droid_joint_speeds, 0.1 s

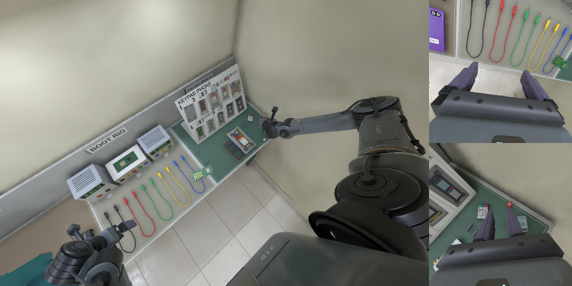R joints 28 72 -84 88 6 -46 -60, 420 -598 75, 53 -51 -68, -70 -72 -1, 28. L joints -8 11 -6 128 38 -115 160, 370 269 227, 12 -10 -99, 9 -99 11, 94. Torso joints 600. Base. Head -40 66. Camera 206 -38 890, 31 -26 -91, -64 -77 0

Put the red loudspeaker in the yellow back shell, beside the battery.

[0.05, -0.28, 0.40, -0.60, -0.77, -0.08, 0.65, 0.70, 0.00, 0.00, 0.00, 0.00, 0.00, 0.00, 0.00, 0.00, 0.000, 0.000, 0.000, 0.00, 0.00, 0.00]
